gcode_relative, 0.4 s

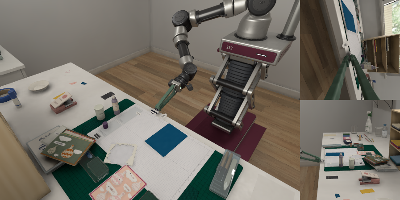R 636 -150 16, 94 1 -34, 34 0 94, 0. Camera 1156 285 557, -58 -55 -59, -68 73 -2

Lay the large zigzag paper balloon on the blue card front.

G91 G1 X-0.6 Y-0.6 Z26.8 A0.0 B0.0 C0.0 S0.4
